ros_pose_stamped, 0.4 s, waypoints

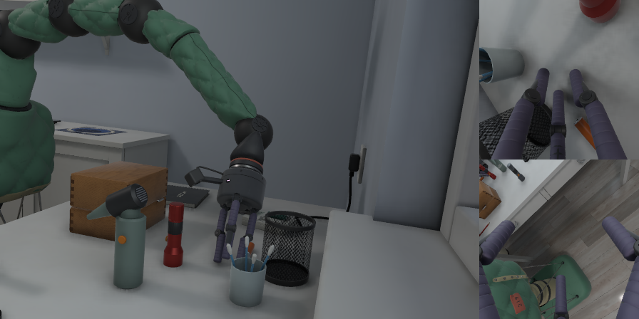R 469 -68 303, 21 77 -60, 97 -25 3, 102. L 261 836 21, 61 4 -79, -33 -89 -31, 29. Camera 868 993 289, -96 -24 -17, -26 96 9
right_pose: {position: {x: 0.4685, y: -0.0680, z: 0.3028}, orientation: {x: -0.704, y: -0.554, z: -0.359, w: 0.262}}
right_gripper: {position: 0.1019}
left_pose: {position: {x: 0.2610, y: 0.8363, z: 0.0210}, orientation: {x: -0.922, y: 0.212, z: -0.311, w: 0.096}}
left_gripper: {position: 0.0290}

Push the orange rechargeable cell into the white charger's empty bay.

right_pose: {position: {x: 0.4687, y: -0.0678, z: 0.3027}, orientation: {x: -0.704, y: -0.554, z: -0.360, w: 0.262}}
left_pose: {position: {x: 0.2492, y: 0.8406, z: 0.0409}, orientation: {x: -0.922, y: 0.212, z: -0.311, w: 0.096}}
